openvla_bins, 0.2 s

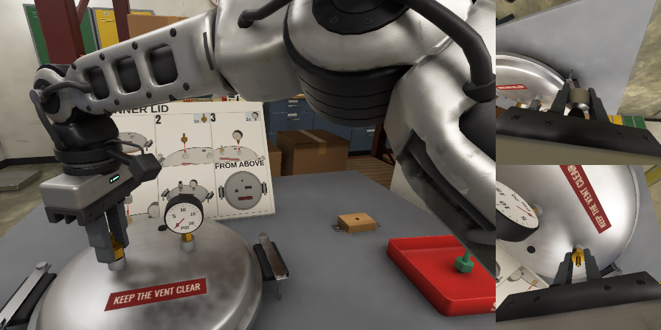R -192 115 347, 0 94 35, -16 35 -93, 21. L -341 148 211, 12 64 76, -97 -8 21, 33. Base. Head -15 21. Camera 333, 0 -94 -35

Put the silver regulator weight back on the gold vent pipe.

128 128 128 128 129 128 84 128 128 128 128 128 128 0 128 128 128 128 128
